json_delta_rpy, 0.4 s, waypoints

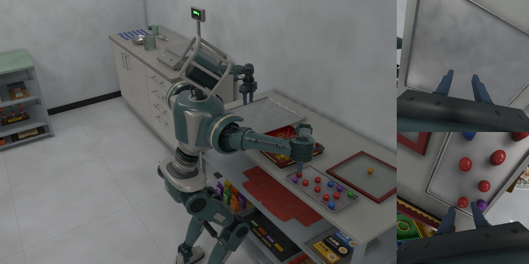R 393 -316 57, 1 -1 -100, -70 -72 0, 36. L 519 281 132, 1 0 -100, 98 20 1, 43. Base. Camera -672 -1299 1118, 40 76 -52, 87 -49 -5

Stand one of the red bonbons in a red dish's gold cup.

{"right": {"position": {"x": -0.1, "y": -0.9, "z": -26.9}}, "left": {"position": {"x": 0.0, "y": -0.1, "z": 0.0}}, "base": {"forward": 0.0, "left": 0.1, "turn_left": 0.0}}
